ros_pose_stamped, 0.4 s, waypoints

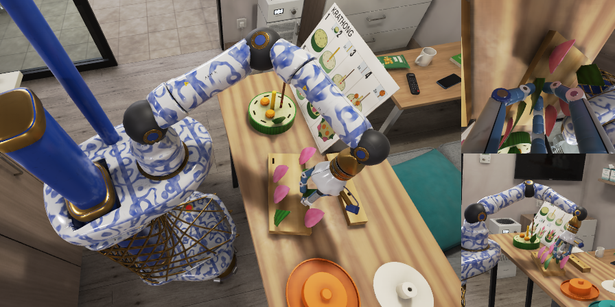R 372 -312 66, -29 17 -94, -80 49 33, 15, tips 0 -14 147, 14 8 147, -14 8 147. Base. Camera 55 -512 795, 23 49 -84, 88 -48 -4
pose: {position: {x: 0.3718, y: -0.3116, z: 0.0658}, orientation: {x: 0.482, y: -0.859, z: -0.147, w: 0.085}}
gripper: {position: 0.0146}
thumb: {thumb_x: 0.0000, thumb_y: -0.0140, thumb_z: 0.1470}
index: {index_x: 0.0139, index_y: 0.0077, index_z: 0.1467}
middle: {middle_x: -0.0138, middle_y: 0.0081, middle_z: 0.1467}
base: {forward: 0.0000, left: 0.0000, turn_left: 0.000}

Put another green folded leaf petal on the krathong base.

gripper: {position: 0.0057}
thumb: {thumb_x: 0.0000, thumb_y: -0.0115, thumb_z: 0.1473}
index: {index_x: 0.0063, index_y: 0.0035, index_z: 0.1472}
middle: {middle_x: -0.0117, middle_y: 0.0074, middle_z: 0.1469}
base: {forward: 0.0001, left: 0.0000, turn_left: 0.000}
